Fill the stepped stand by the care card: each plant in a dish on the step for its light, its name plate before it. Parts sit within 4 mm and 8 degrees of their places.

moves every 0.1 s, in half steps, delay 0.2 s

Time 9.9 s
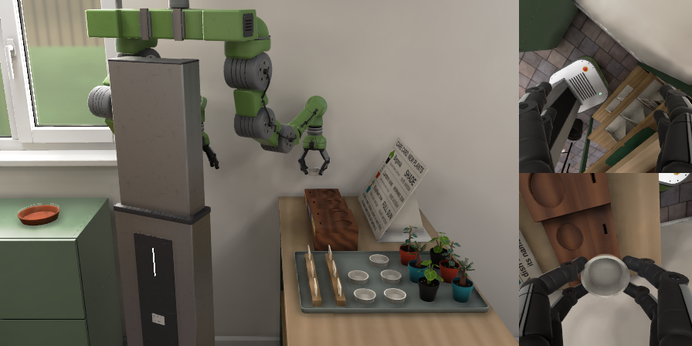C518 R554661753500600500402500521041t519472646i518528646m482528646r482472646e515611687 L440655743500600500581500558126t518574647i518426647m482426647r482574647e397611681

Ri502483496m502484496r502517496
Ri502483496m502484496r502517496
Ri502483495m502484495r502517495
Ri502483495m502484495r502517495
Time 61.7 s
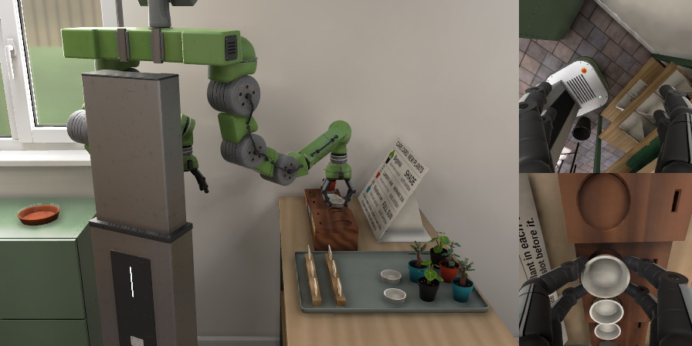C518 R570675699500600500400500501040t519472646i518528646m482528646r482472646e514626647 L432669713500600500582500557126t518574647i518426647m482426647r482574647e388626652

R498512499
hold
R497502498
hold
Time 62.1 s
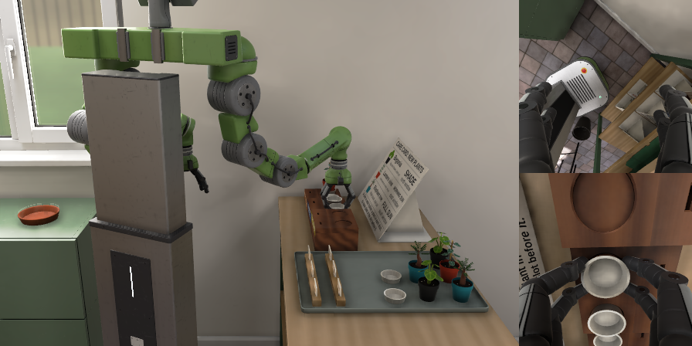C518 R570679699500600500400500501040t519472646i518528646m482528646r482472646e514627647 L432669713500600500582500557126t518574647i518426647m482426647r482574647e388626652

hold
R498504499t500506498i500492498m500492498r500508498
Rt500501500i500500501m500500501r500501500
Rt500499500i500501500m500501500r500499500
Rt500499500i500502500m500502500r500499500
Rt500498500i500502500m500502500r500499500
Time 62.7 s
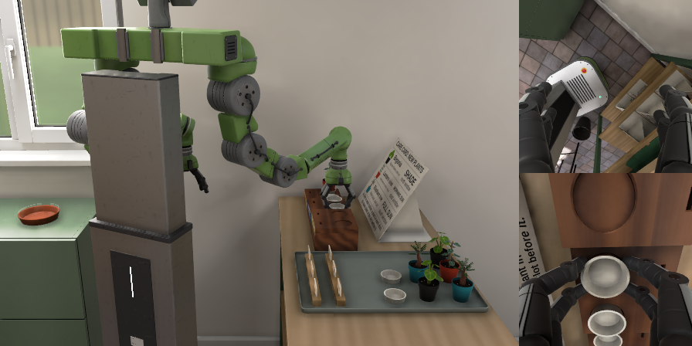C518 R570679699500600500400500501043t519470647i518529646m482529646r482470647e515627647 L432669713500600500582500557126t518574647i518426647m482426647r482574647e388626652

R496502499t500498500i500503500m500503500r500498500
R497488498t500491500i500510500m500510500r500491500
R497468495500502500500t499492500i500512500m500512500r500490500
R500450480500510500500t499495500i500508500m500508500r500493500
R504444460500520500500i500502500m500502500r500498500
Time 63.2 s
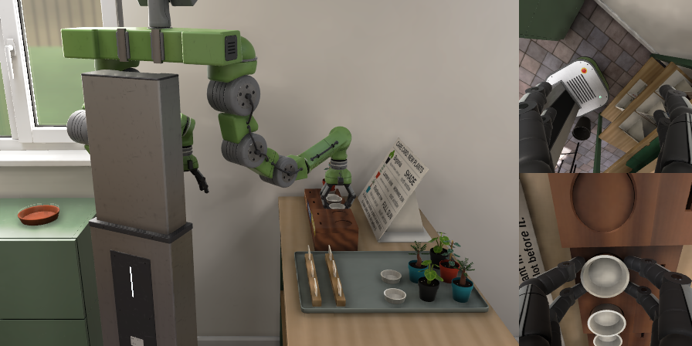C518 R570678699500600500400500501049t519467647i518532646m482532646r482467646e514627647 L432669713500600500582500557126t518574647i518426647m482426647r482574647e388626652

R510452429501528498500
R514462404501534498500
R514478389500536500500r500501500
R516490383499536502500
